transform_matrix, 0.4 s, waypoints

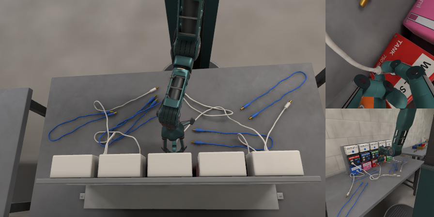R 537 -108 817, 62 1 -78, 78 0 62, 20, tips 0 29 107, 11 6 152, -12 7 152. Base. Camera 685 -52 1799, -33 -10 -94, 2 99 -11
matrix: -0.002 0.781 0.625 0.537 1.000 -0.003 0.006 -0.108 0.007 0.625 -0.781 0.817; gripper: 0.020; thumb: 0.000 0.029 0.107; index: 0.011 0.006 0.152; middle: -0.012 0.007 0.152
base: 0.000 0.000 0.000

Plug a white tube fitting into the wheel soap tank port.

matrix: -0.002 0.781 0.625 0.544 1.000 -0.002 0.007 -0.108 0.007 0.625 -0.781 0.818; gripper: 0.017; thumb: 0.000 0.029 0.106; index: -0.010 -0.006 0.138; middle: 0.009 -0.005 0.139
